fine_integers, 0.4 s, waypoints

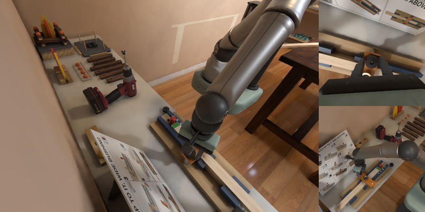R 487 254 95, 0 0 -100, 37 -93 0, 41. Base. Camera 767 381 588, -46 -52 -71, -80 60 8
48734,25442,9511,30826,5919,25,4074,0,0,0

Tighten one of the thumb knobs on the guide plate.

48723,25437,9506,30064,9021,27,4074,1,23,0
